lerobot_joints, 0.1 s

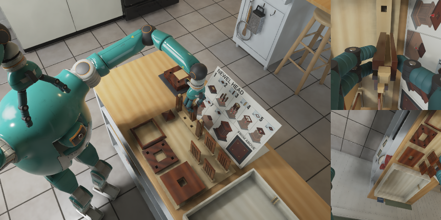R joints 162 53 -61 96 -40 115 -172, 209 -54 566, 26 0 -96, 0 100 0, 126, tips 0 -75 146, 12 74 147, -12 74 147. L joints 100 90 -84 89 -76 84 80, 494 438 179, 1 0 -100, 50 87 0, 20, tips 0 18 145, 12 -19 146, -12 -19 146. Torso joints 451. Base. Camera 763 -301 1194, -30 52 -80, 87 50 0
{"right_j1.pos": 162.0, "right_j2.pos": 53.3, "right_j3.pos": -61.2, "right_j4.pos": 96.0, "right_j5.pos": -39.8, "right_j6.pos": 115.2, "right_j7.pos": -172.5, "right_grip.pos": 100, "right_thumb_x.pos": 0.0, "right_thumb_y.pos": -74.9, "right_thumb_z.pos": 145.6, "right_index_x.pos": 11.5, "right_index_y.pos": 73.6, "right_index_z.pos": 146.7, "right_middle_x.pos": -11.5, "right_middle_y.pos": 73.6, "right_middle_z.pos": 146.7, "left_j1.pos": 99.8, "left_j2.pos": 90.1, "left_j3.pos": -84.3, "left_j4.pos": 89.1, "left_j5.pos": -76.0, "left_j6.pos": 83.9, "left_j7.pos": 80.1, "left_grip.pos": 16, "left_thumb_x.pos": 0.0, "left_thumb_y.pos": 17.7, "left_thumb_z.pos": 144.9, "left_index_x.pos": 11.5, "left_index_y.pos": -19.2, "left_index_z.pos": 146.4, "left_middle_x.pos": -11.5, "left_middle_y.pos": -19.4, "left_middle_z.pos": 146.2, "t1.pos": 450.6, "forward.pos": 0.0, "left.pos": 0.0, "turn_left.pos": 0.0}

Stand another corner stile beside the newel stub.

{"right_j1.pos": 162.0, "right_j2.pos": 53.3, "right_j3.pos": -61.2, "right_j4.pos": 96.0, "right_j5.pos": -39.8, "right_j6.pos": 115.2, "right_j7.pos": -172.4, "right_grip.pos": 100, "right_thumb_x.pos": 0.0, "right_thumb_y.pos": -74.9, "right_thumb_z.pos": 145.6, "right_index_x.pos": 11.5, "right_index_y.pos": 73.6, "right_index_z.pos": 146.8, "right_middle_x.pos": -11.5, "right_middle_y.pos": 73.6, "right_middle_z.pos": 146.8, "left_j1.pos": 101.0, "left_j2.pos": 95.4, "left_j3.pos": -82.7, "left_j4.pos": 87.5, "left_j5.pos": -74.8, "left_j6.pos": 88.5, "left_j7.pos": 74.2, "left_grip.pos": 4, "left_thumb_x.pos": 0.0, "left_thumb_y.pos": -6.2, "left_thumb_z.pos": 133.5, "left_index_x.pos": 11.5, "left_index_y.pos": 0.8, "left_index_z.pos": 138.4, "left_middle_x.pos": -11.5, "left_middle_y.pos": -1.0, "left_middle_z.pos": 139.6, "t1.pos": 450.7, "forward.pos": 0.0, "left.pos": 0.0, "turn_left.pos": 0.0}
